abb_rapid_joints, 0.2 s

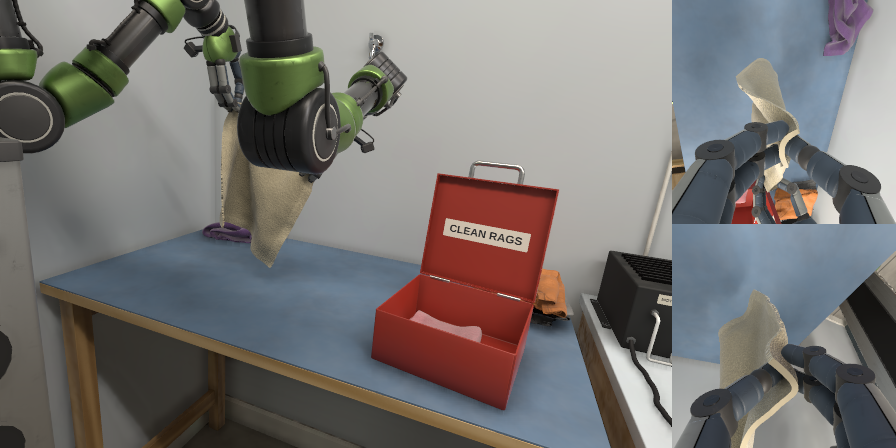R joints 0 11 101 44 -90 166, 508 -87 283, -32 42 -85, -82 -58 2, 0, tips 0 -5 146, 12 6 147, -12 6 148. L joints -24 1 139 -19 -85 -161, 482 88 411, 29 -6 -95, 96 3 29, 0, tips 0 7 146, 12 -4 147, -12 -6 148. Torso joints 798. Base. Camera -257 -481 397, 89 38 -25, 41 -91 7
T_ROB_R: MoveAbsJ [0.2,11.0,101.4,44.0,-89.9,165.9], vmax, fine, tool0;
T_ROB_R: g_MoveTo 0.0;
T_ROB_R: Set_thumb [0.0,-5.3,146.1];
T_ROB_R: Set_index [11.5,6.5,147.3];
T_ROB_R: Set_middle [-11.5,5.7,147.6];
T_ROB_L: MoveAbsJ [-24.4,1.0,139.1,-18.8,-85.4,-161.0], vmax, fine, tool0;
T_ROB_L: g_MoveTo 0.0;
T_ROB_L: Set_thumb [0.0,6.7,145.8];
T_ROB_L: Set_index [11.5,-4.5,146.9];
T_ROB_L: Set_middle [-11.5,-5.7,147.9];
Set_torso [797.8];
Set_base [0.0,0.0,0.0];

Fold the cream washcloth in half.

T_ROB_R: MoveAbsJ [0.1,8.2,108.8,36.2,-89.1,165.1], vmax, fine, tool0;
T_ROB_R: Set_thumb [0.0,22.3,128.4];
T_ROB_R: Set_index [11.5,-15.6,135.2];
T_ROB_R: Set_middle [-11.5,-17.0,135.2];
T_ROB_L: MoveAbsJ [-24.6,0.5,136.3,-19.5,-86.2,-158.3], vmax, fine, tool0;
T_ROB_L: Set_thumb [0.0,-19.8,129.2];
T_ROB_L: Set_index [11.5,15.8,136.0];
T_ROB_L: Set_middle [-11.5,17.1,135.6];
Set_base [-0.1,0.1,0.0];
